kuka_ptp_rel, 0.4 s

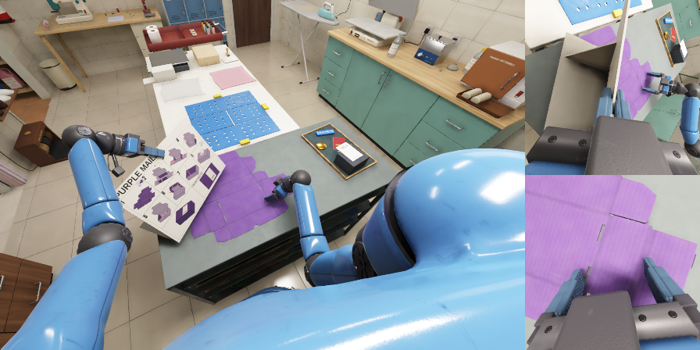R joints 20 2 96 24 -78 -51, 528 -286 20, 45 25 -86, 50 -86 0, 94. L joints 5 50 62 46 -101 -26, 715 111 278, 12 -69 -71, -60 -62 50, 7. Torso joints 760. Base. Camera 98 -29 817, 54 -25 -80, -42 -91 0

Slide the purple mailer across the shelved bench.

R: PTP_REL {A1 4.14, A2 -2.30, A3 2.59, A4 1.19, A5 -1.80, A6 -3.45}
L: PTP_REL {A1 0.00, A2 0.04, A3 -0.09, A4 -0.01, A5 0.03, A6 -0.03}
L: GRIP(4.3)
